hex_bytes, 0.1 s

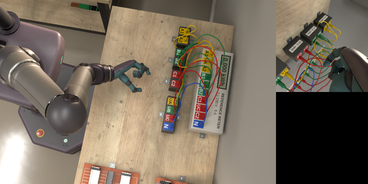R 5 1260 294, 81 33 -48, 41 24 88, 41, tips 15 8 117, 15 85 118, 6 43 74, -10 40 66, -22 39 60. Base. Camera 1435, -1 98 20, 100 2 0

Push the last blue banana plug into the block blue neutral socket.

done
